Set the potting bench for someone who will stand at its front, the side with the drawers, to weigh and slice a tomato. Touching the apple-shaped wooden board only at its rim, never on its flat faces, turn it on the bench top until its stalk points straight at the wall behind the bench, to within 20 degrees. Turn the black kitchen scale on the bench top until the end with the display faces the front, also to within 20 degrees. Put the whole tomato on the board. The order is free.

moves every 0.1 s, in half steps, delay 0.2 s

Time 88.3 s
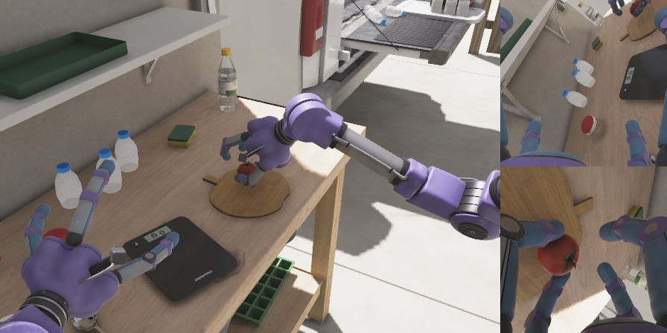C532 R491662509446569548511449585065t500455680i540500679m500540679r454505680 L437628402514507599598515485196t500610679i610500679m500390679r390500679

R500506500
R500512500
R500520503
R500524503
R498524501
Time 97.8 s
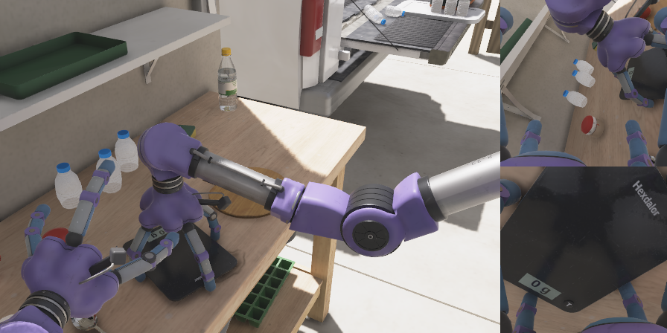C532 R456680442500600500424500435168t500402679i619500674m500590679r380500674 L437628402514507599598515485196t500610679i610500679m500390679r390500679

R500500500t500502502i483500506m500482501r517500506
Rt500510504i473500509m500472501r527500509
Rt500514503i470500509m500471500r529500509
Ri471501509m500473500r529501509
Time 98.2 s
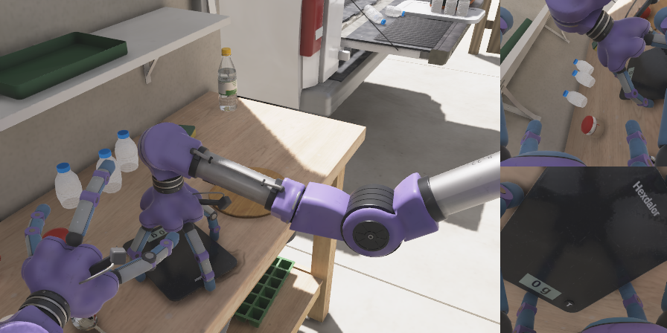C532 R456680442500600500424500435166t500402680i618499674m500588679r383499674 L437628402514507599598515485196t500610679i610500679m500390679r390500679

hold
hold
R501502502500510500500
R501502502500520500500
R501502502500534500500
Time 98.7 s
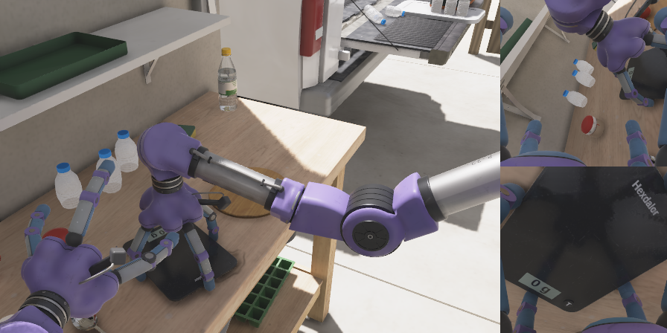C532 R456680442500600500424500436164t500403681i617499674m500587679r383499675 L437628402514507599598515485196t500610679i610500679m500390679r390500679

R500502500500548500500
R502502499500560500500i471504509m498474500
R500502500500568500500
R500502500500570500500
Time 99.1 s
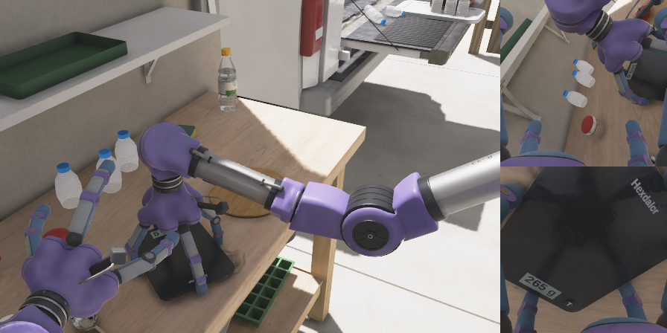C532 R456680443500600500409501459164t500403681i618498674m501587679r384500675 L437628403514507599598515485196t500610679i610500679m500390679r390500679

R500502500500570500500
R500502500500570500500
R500502500500570500500
R500502500500570500500
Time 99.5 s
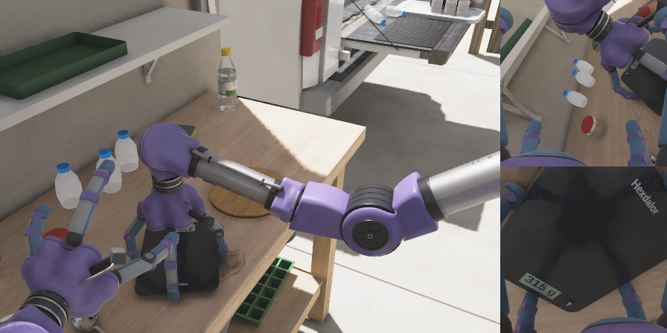C532 R457680443501600500400501507164t500403681i618498674m501587679r383500675 L437628402514507599598515485196t500610679i610500679m500390679r390500679

R500502500500570500500i470505509r528499509
R500502500500568500500
R500502500500568500500
R500502500500570500500
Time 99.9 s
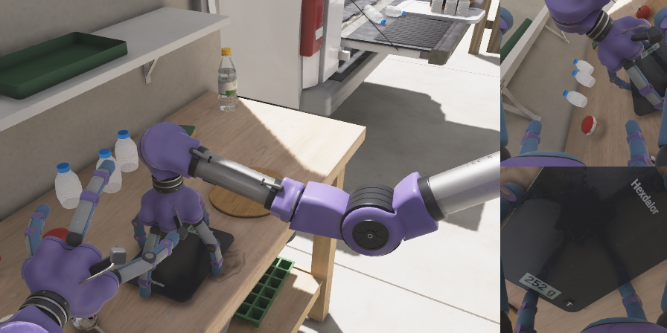C532 R457680443501600500416501554164t500403681i617498674m501587679r383500675 L437628402514507599598515485196t500610679i610500679m500390679r390500679

R500502500500570500500
R500502500500570500500
R500502500500570500500
R500502500502570499500
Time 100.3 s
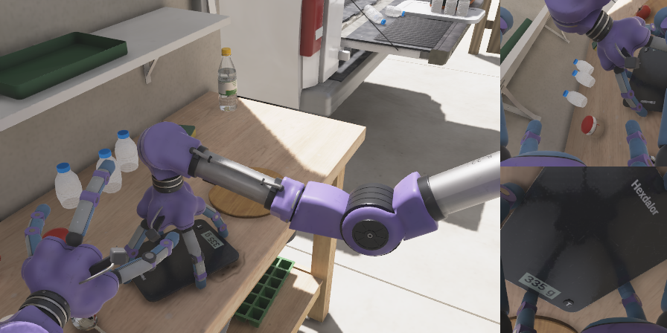C532 R457680443500600499452501588164t500403681i617499675m500587679r383499675 L437628403514507599598515485196t500610679i610500679m500390679r390500679

R500502500502570499500
R500502500500570500500
R501502502500570500500
R500502500502564499500
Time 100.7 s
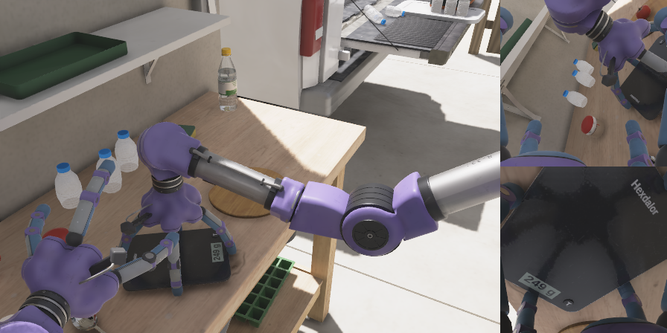C532 R456680442500600500500500600164t500403681i617499674m500586679r383499675 L437628402514507599598515485196t500610679i610500679m500390679r390500679

R500502500502556499500
R500502500500544500500
R501502502500530500500t500510501i478504507m499480500r522500507
R500502500502516499500t500503501i493501503m500493501r507500503
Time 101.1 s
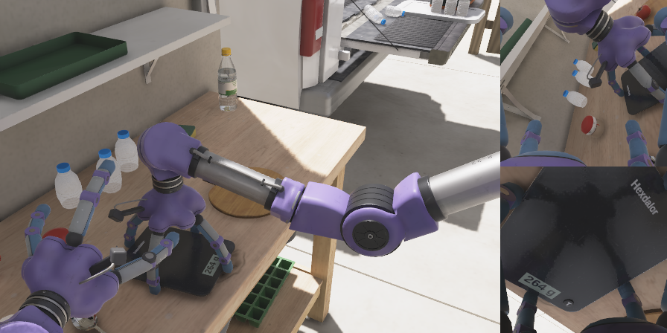C532 R457680442500600500541500591164t500403681i617499675m500586679r383499675 L437628402514507599598515485196t500610679i610500679m500390679r390500679

Rt500499500i501500499m500501500r499500499
R500502500500502500500t500497500i503500498m500503500r497500498
Rt500495501i505500497m500505500r495500497
Rt500481493i518501489m500528496r483500489
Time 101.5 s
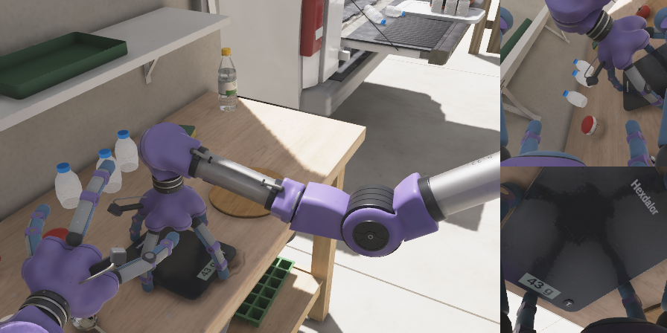C532 R457680443500600500550500587167t500401680i619498674m500588679r381499674 L437628403514507599598515485196t500610679i610500679m500390679r390500679

Rt500470484i519501488m500552480r481501488
Rt500471482i514501491m500542482
Rt500484489m500520488r494501496
Rt500495496i498501500m500502497r503500501
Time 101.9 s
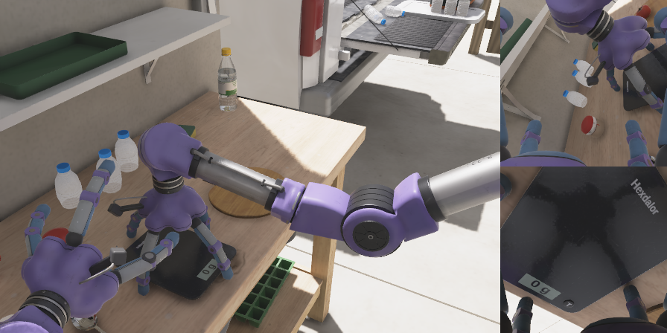C532 R457681443500600500550500586195t500377671i635499664m500624671r365499664 L437628403514507599598515485196t500610679i610500679m500390679r390500679

Rt500501500i494500503m500497501r506500503
hold
Ri498500501
hold
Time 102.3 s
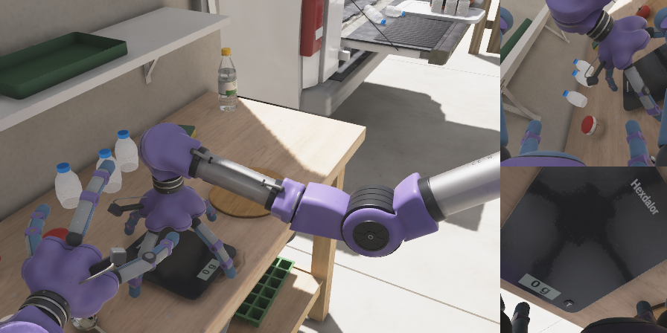C532 R457680443500600500550500586195t500368663i633500664m500632664r367500664 L437628403514507599598515485196t500610679i610500679m500390679r390500679

hold
R499488498
R499474498
R498454501499500506500
R498440501498502511500
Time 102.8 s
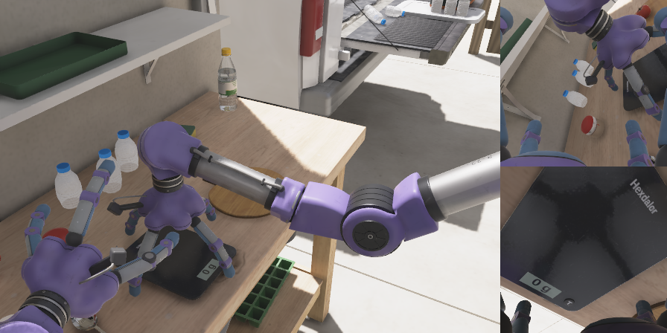C532 R456678442500600500550500587195t500369664i632500664m500632664r367500664 L437628402514507599598515485196t500610679i610500679m500390679r390500679

R500428503498502518500
R501424502499500523500
R503422500503500528500
R503424500508500529500
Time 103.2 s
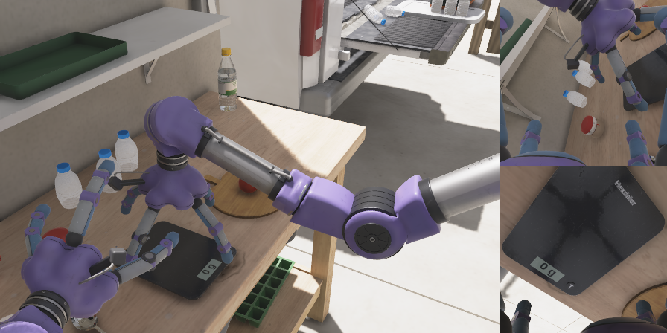C532 R456663443487599499550507586195t500368664i632500664m500632664r367500664 L437628402514507599598515485196t500610679i610500679m500390679r390500679

R503430498510500525500
R505436497512500516500
R503452498511502509500
R503468500508502504500
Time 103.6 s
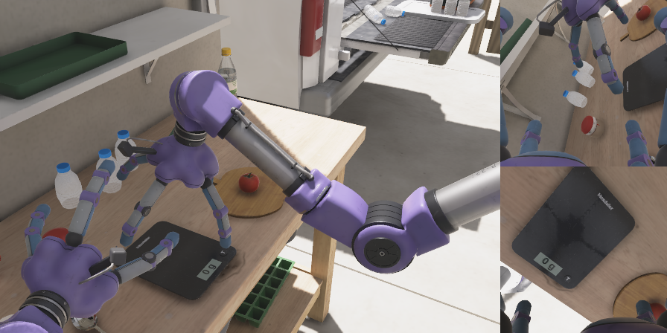C532 R456647443469595506548510587195t500368664i632500664m500632664r367500664 L437628403514507599598515485196t500610679i610500679m500390679r390500679

hold
R500496500502500499500
hold
hold
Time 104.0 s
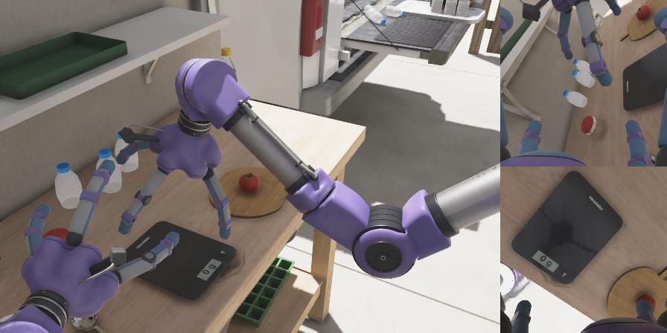C532 R456643443467594510549508587195t500368664i632500665m500632664r367500664 L437628403514507599598515485196t500610679i610500679m500390679r390500679

hold
hold
hold
hold
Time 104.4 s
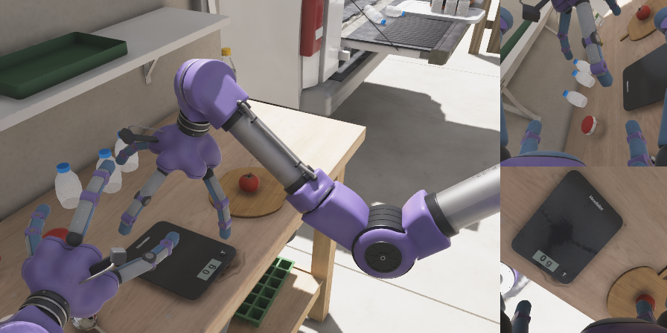C532 R456643443467594510549508587195t500368664i632500665m500632664r367500664 L437628403514507599598515485196t500610679i610500679m500390679r390500679

hold
hold
hold
hold
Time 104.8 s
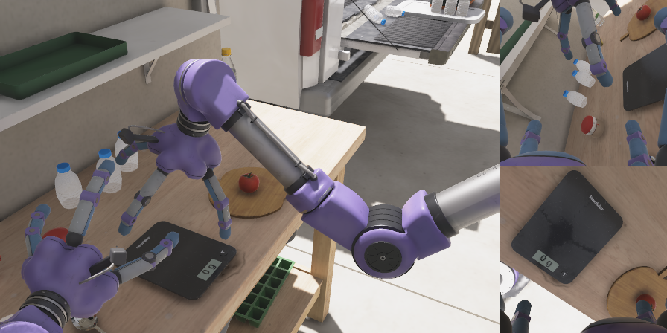C532 R456643443467594510549508587195t500368664i632500664m500632664r367500664 L437628403514507599598515485196t500610679i610500679m500390679r390500679

done
